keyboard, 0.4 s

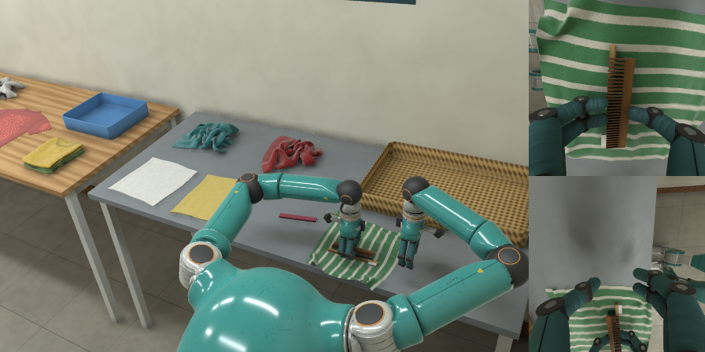R 311 1071 1109, 0 100 1, -50 1 -86, 45, tips 0 -32 146, 12 30 147, -12 30 147. L 160 1129 1213, 4 100 6, 48 -7 87, 24, tips 0 23 130, 12 -19 130, -12 -19 130. Base. Camera 1153, -5 56 82, 100 10 0

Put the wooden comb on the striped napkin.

L> f5 x15
